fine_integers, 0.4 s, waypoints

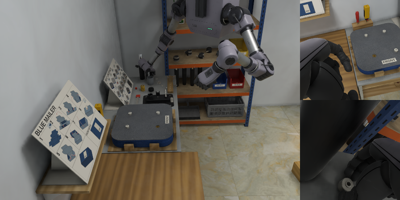R 5 -658 20, 0 -1 -100, -96 -27 0, 27, tips 15 26 124, 22 69 125, 5 67 125, -11 40 67, -27 38 60. L 432 303 462, -36 -22 -91, -79 58 17, 20, tips 16 -22 108, 23 -71 110, 5 -43 74, -11 -40 66, -27 -38 60. Base. Camera 1426 1039 1143, -54 -66 -52, -74 67 -7
545,-65826,1983,24945,-19010,137,2706,1512,2595,12430,2242,6870,12506,500,6731,12531,-1128,3996,6654,-2704,3764,6000,43237,30250,46218,12675,-23936,342,1960,1559,-2229,10830,2304,-7054,10975,500,-4326,7430,-1128,-3986,6637,-2705,-3766,5976,0,0,0

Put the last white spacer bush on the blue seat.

565,-65867,2071,24944,-19011,138,1505,1516,3199,12433,2221,6239,12508,500,5936,12537,-1132,4019,6690,-2706,3765,6025,43176,30252,46256,12675,-23937,342,1975,1568,-2237,10830,2313,-6983,10933,500,-4321,7457,-1121,-3977,6580,-2683,-3712,6006,13,5,2
